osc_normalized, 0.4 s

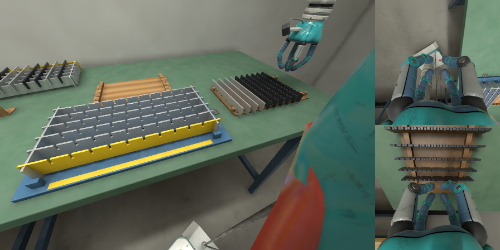R 234 -642 92, 1 3 -100, 35 -94 -3, 19, tips 0 -16 123, 16 0 123, 0 16 124, -16 0 123. L 380 373 165, 0 0 -100, 97 24 0, 27, tips 0 20 123, 20 0 123, 0 -20 123, -20 0 123. Base. Head -44 44. Camera 135 -57 269, 52 -50 -69, -70 -72 0

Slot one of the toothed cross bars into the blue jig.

[-0.013, -0.011, -0.196, 0.000, 0.000, 0.000, 0.70, 0.000, 0.000, 0.000, 0.000, 0.000, 0.000, 0.000, 0.000, 0.000, 0.000, 0.000, 0.000, 0.000, 0.000, 0.000, 0.000, 0.000, 0.000, 0.56, 0.000, 0.000, 0.000, 0.000, 0.000, 0.000, 0.000, 0.000, 0.000, 0.000, 0.000, 0.000, 0.000, 0.000, 0.000, 0.000, 0.000]
